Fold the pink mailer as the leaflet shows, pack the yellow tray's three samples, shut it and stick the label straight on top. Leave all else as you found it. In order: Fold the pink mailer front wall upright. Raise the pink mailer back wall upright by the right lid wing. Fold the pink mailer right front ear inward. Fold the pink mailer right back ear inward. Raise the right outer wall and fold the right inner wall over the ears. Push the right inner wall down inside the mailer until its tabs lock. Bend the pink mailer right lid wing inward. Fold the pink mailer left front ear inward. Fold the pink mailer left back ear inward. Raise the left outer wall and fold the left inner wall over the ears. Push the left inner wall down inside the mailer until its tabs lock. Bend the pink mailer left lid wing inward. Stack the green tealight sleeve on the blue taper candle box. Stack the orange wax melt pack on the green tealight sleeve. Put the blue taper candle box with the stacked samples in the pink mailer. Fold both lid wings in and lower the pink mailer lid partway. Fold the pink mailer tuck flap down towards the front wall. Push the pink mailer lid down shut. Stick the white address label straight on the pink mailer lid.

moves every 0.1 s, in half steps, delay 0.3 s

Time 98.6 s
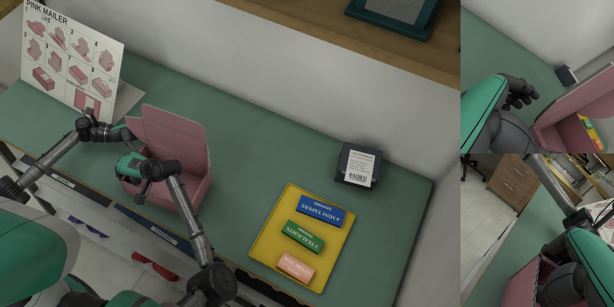C558 R422794412476596512414474544007t515531624i521552625m504554625r488557621l472574609e489762322 L440784437571505430431492428081t522502624i521406626m504406625r488405621l473406607e353760381

L498512498t483497500
Lt481497499
Rt500504499 Lt479497499
R500498500t500502500i500498500m500499500 Lt478497498
Rt500500499i500501500m500501500 Lt476496498
Rt500499500r500501500l500501500 Lt474496498
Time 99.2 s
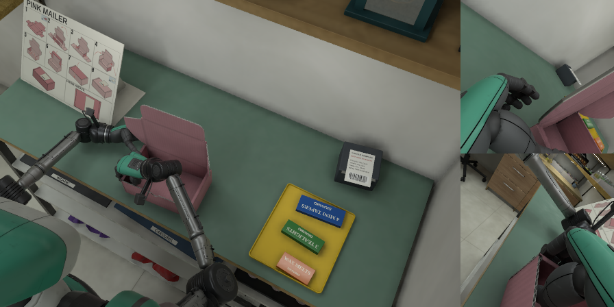C558 R422794411476596512414474544007t515531624i521553625m504554625r488557621l472574609e489762322 L440785437571505430431491429081t525502624i521406626m504406625r488405621l473406607e353760381

Rt500498500i500502500m500502500r500502500l500502500 Lt473495498
Rt500498500i500502500m500502500r500503500l500503500 Lt472495497
R502500502t500497500i500503500m500504500r500504500l500504500
Rt500492500i500513500m500512500r500510500l501507500 Lt473495497
Rt500487500i500518500m500515500r500511500l500513499 Lt473495497
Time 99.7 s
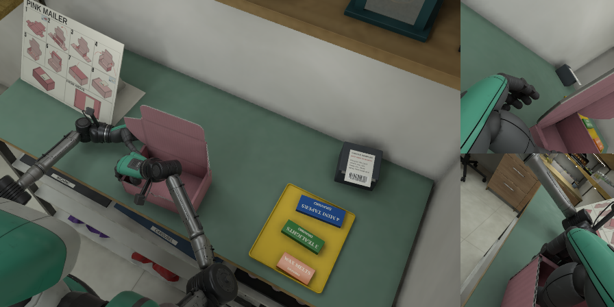C558 R422793411476596512414474544011t514529624i521555625m504556625r488558621l472575609e489762322 L440784437571504430431491429081t522502624i521406626m504406625r488405621l473406607e353760381

Rt501484500i500520500m500516500r500515501l500513499 Lt472495497
Rt501483500i500519500m500518500r500514501l500513497 Lt472495496
Ri500513500m500515500r500515500 Lt472494496
Rt500495500l500505498 Lt472494496
Rt500501500l500501500
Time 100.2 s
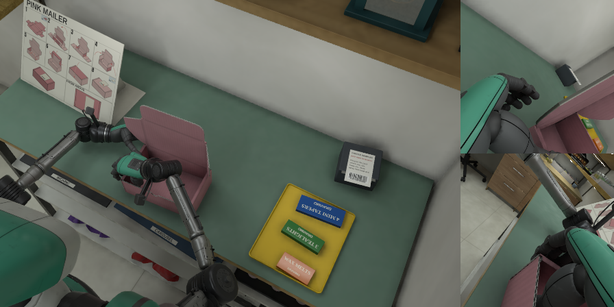C558 R423793411476596512414474544052t515511625i521579625m504577625r487577622l472593608e489762322 L440784437571504430431491429080t520501624i521406626m504406625r488405621l473406607e353760381

Rt500502500l500499500
Rl500497501 Lt472495496
R500498502l500497501
R500480502l500497502
R502454504
R506438505498500498500l500496502 L498520498504500498500
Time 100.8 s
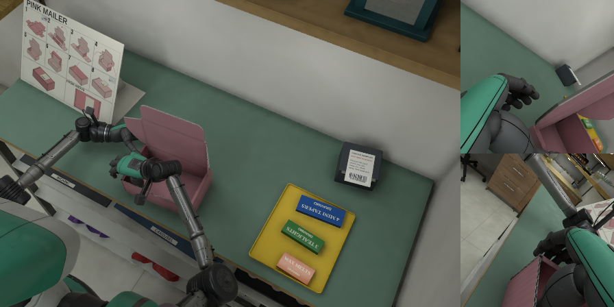C558 R423793411476596512414474544064t515507624i521586625m504587625r487587621l472595607e489762322 L440784437571504430431490429080t519501624i521406626m504406625r488405621l473406607e353760381

R510438503e518472514
R530450503494502495500
R558470505491506489500
R574498506488508484500
R574526504486508484500
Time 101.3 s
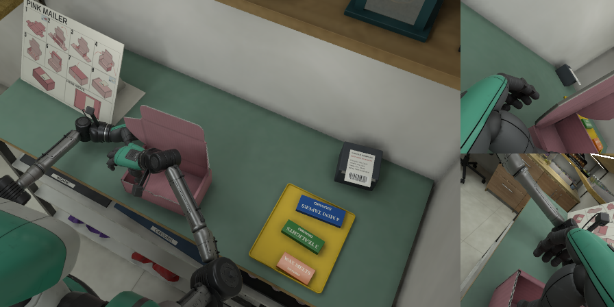C558 R424780411478597511414475544064t515507624i521586625m504587625r487587621l472590609e491757325 L440784437571504430431490429080t519501624i521406626m504406625r488405621l473406607e353760382

R566552502486508484500
R553570498488508484500
R534570498489506487500
R518556500493504493500
R510540503
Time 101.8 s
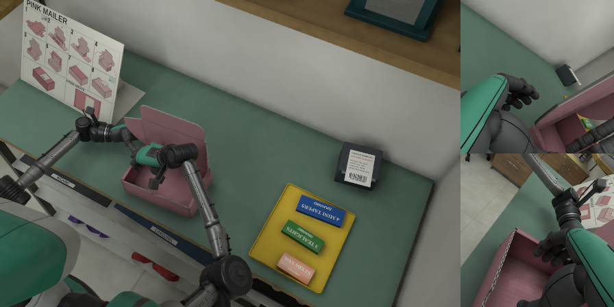C558 R442785411491600502415492552064t515507624i521586625m504587625r487587621l472589609e497752324 L440784437571504430431490429080t518501624i521406626m504406625r488405621l473406607e353760382

R504534502
R500530502498500500500
R500530502
R502524504
hold
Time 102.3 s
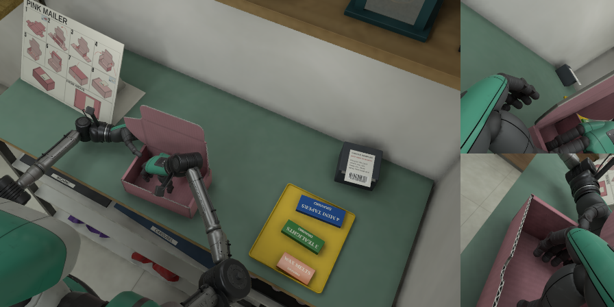C558 R446797410496600498416498554064t515507624i521586625m504587625r487587621l472589609e496755323 L440784437571504430431490429080t518501624i521406626m504406625r488405621l473406607e353760382

Rt499501500 Lt473497496
hold
Rt499502500 Lt476496497r500501500l500501501
R504520500496500504500 L498514500t491495500i500504500m500505500r500505500l500502501
R504522502491500509500 L498502500t495496500
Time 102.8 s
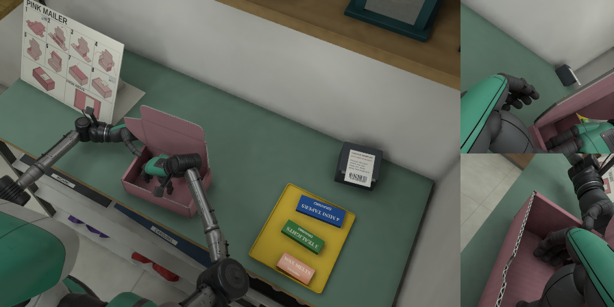C558 R446799410497600497416499554065t516506624i521586625m504586625r487587621l472589609e495755323 L440784437571504430431490429079t518500624i521406626m504406625r488405621l473406607e353760382

R504524502487500511500t498503501m501500501 L498488502t496497500i500504500
R504526502485500510500 L495476506t497496500i500501500m500501500
R506528501485500510500 L474476517t499492500i500502500m500501500e481486508
R504530498487500511500t498505500 L446482534i500502500e480478516
R504532498489500509500t497505500 L431474538504498500500t500494500i500503500m500502500e468480512
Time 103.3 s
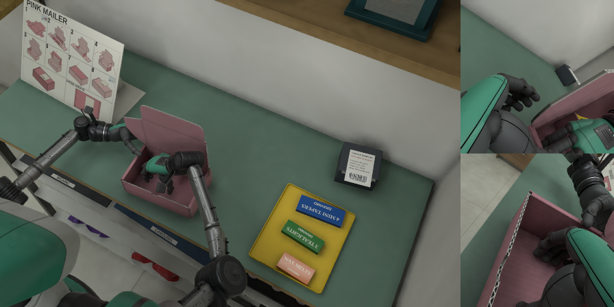C558 R446799411491599490416499555065t516505624i521586625m504586625r487587621l472589609e494754326 L439781437571505430431491429071t515496625i521410626m504410625r488410621l473408608e350761381

Rt497505500 L438458527508496501500t500505500i500499500m500499500e448492500
Rm499501502 L454432511512492501500m500499500e427494488
Rt496506500m499502502 L466418494514490502500
Rt496507500m498502502 L472424483514492502500
L469454472508496501500
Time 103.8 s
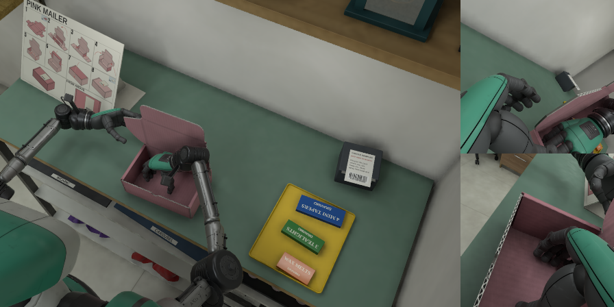C558 R446798411487598484417498555065t516505624i521586625m505585625r488586621l472589609e492754328 L425771443574510433433495426068t515494625i521411626m504411625r488410621l473408608e339757382

Rt496508500 L470480466504498500500
Rt496508500m499502502 L472496461
L479504455
Rt495509500m499503502 L487506452i500502500m500501500
L500506452i501504500m500503500e463498472
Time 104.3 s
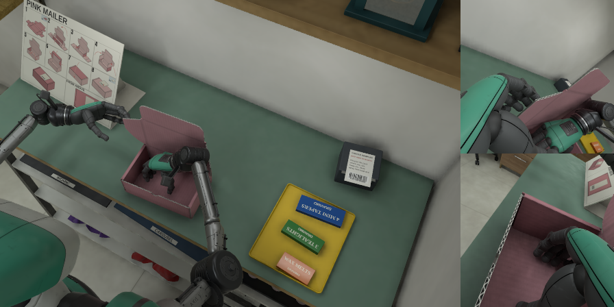C558 R446798411486598484417497555065t516505624i521586625m504586625r488587621l472589609e492754328 L417759436576516437437500423071t515496625i521409626m504410625r488410621l473408608e324756376

Rt495509500m498503502 L513506453
L529504459i500506500m500504500
Rt495510500 L540502468i500505500
L544500481m500501500
Rt495511500 L543500491m500499500
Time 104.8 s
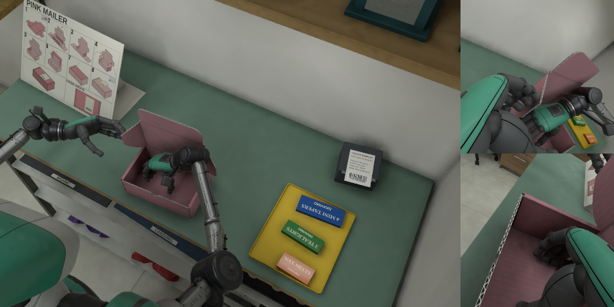C558 R446798411486598484417497555065t515505624i521586625m504586625r488587621l472589609e492754328 L418760422577516438437500422071t515496625i521409625m504411625r488410621l473408608e313757368

L540500501
L536500504
Rt495512500m499504502 L500502500
L446502494i500499501
L412504498i500498501e439474467
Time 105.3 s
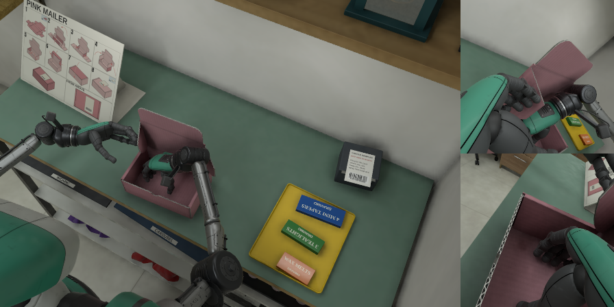C558 R446798411486598484417497555065t515506624i521586625m504586625r488587621l472589609e492754328 L427759418576515437436501423068t515496625i521414625m504411625r488410621l473408608e316758369

Rm499503502 L407504507i500498501
L413502522i500498500
L418504531
L440502527
Rt494512499 L472502517
